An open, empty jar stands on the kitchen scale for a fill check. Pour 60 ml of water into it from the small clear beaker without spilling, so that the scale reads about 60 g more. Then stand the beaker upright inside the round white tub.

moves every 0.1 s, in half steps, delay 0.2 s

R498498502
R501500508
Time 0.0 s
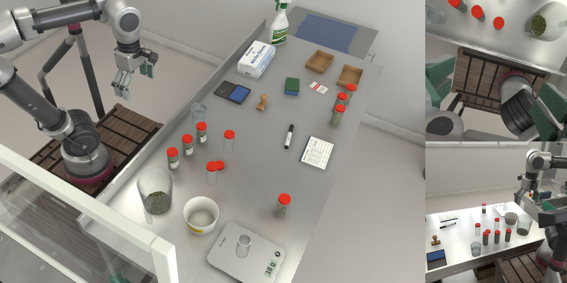C550 R450695465500600500449500414112

R506506513498500498500
R515518528497502496500
R523530543495502493497
R534542559494504491500
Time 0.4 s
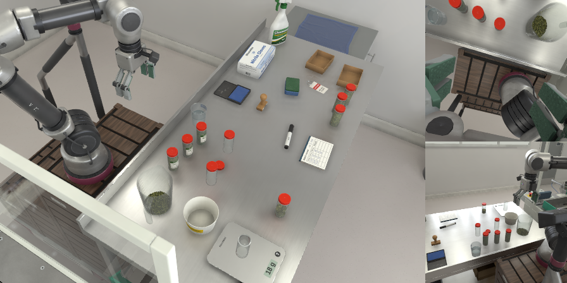C550 R451696468501600499448500414112

R542552572492504489500
R548558581492504487500
R548560583492504487497
R548560583494506487500
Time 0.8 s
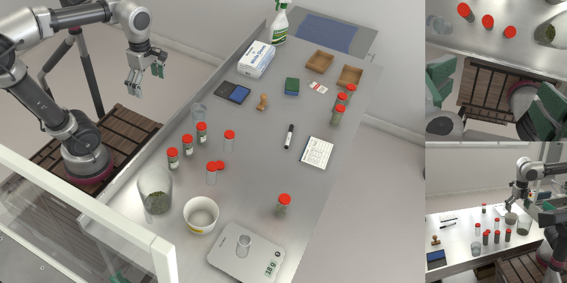C550 R460707481507600493446498416109

R548560583494506487500
R550560583494504487500
R550562581494504487497
R549564579494504485500
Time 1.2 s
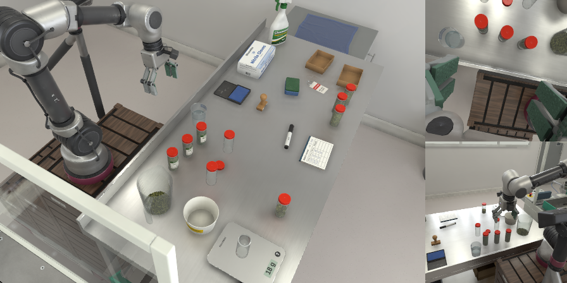C550 R469719497515598487443498418106

R549564577492504485500
R550566573492506485500
R552570569492506485496
R552576560492504485500
